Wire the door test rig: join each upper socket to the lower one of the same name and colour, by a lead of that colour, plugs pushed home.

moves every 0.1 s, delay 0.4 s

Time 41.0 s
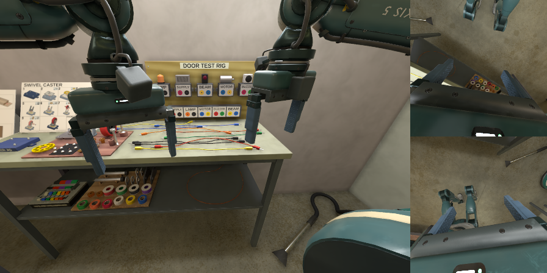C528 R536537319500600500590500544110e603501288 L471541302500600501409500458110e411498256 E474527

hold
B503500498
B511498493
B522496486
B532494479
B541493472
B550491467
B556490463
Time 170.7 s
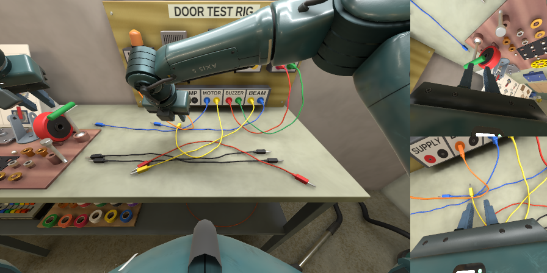C541 R477565347507582557599500489024e544503299 L396543331470582549416501446024e368525246 E500540

R500506500
L500500500
hold
hold
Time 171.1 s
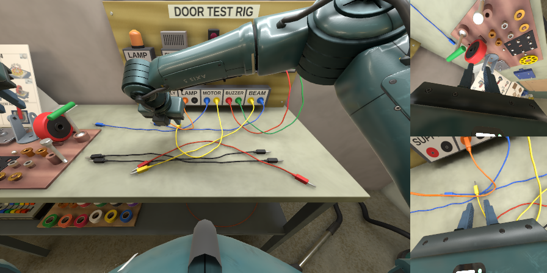C541 R473570348505582557600500491024e541506300 L383541325467582547418500442024e366531242 E500540

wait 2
R501510501500499500500
R501519502500498500500
R500523502500498500500
R499520502500498500500
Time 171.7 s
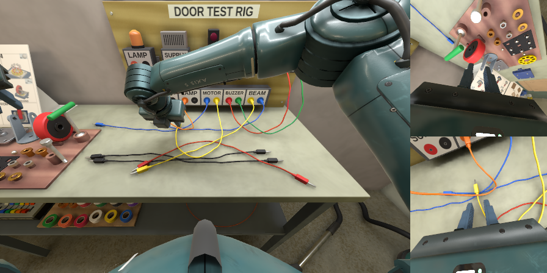C541 R473572348504582557600500492024e541506300 L382541324467582546419500441024e366531241 E500540

R500516501
R500510501
R500505500
hold
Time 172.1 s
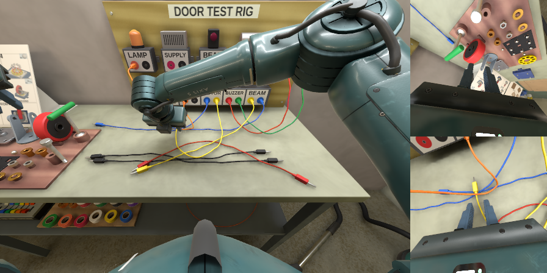C541 R473578348503582557600500494024e541509301 L382541324467582546419500441024e366531241 E500540

hold
R500500500500500500476
hold
hold
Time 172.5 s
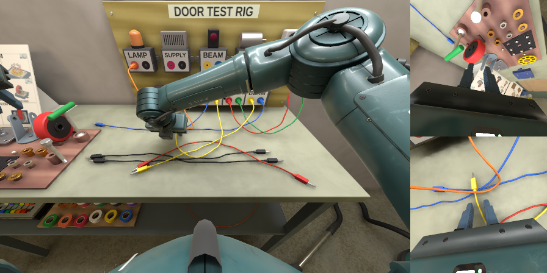C541 R473583349503582557600500495024e540512302 L382541324467582546419500441024e366531241 E500540

hold
hold
hold
hold
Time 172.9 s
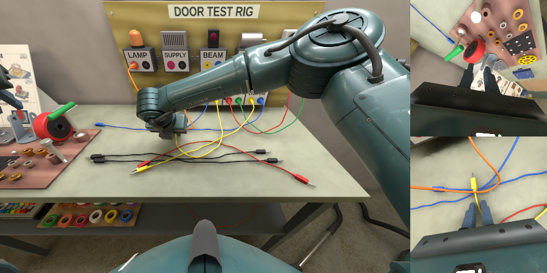C541 R473583349503582557600500495008e540512302 L382541324467582546419500441024e366531241 E500540

hold
R493497495500499500500
R485494489500497500500
R478493482500496499500
R474494477500495500500
R475497476500495500500
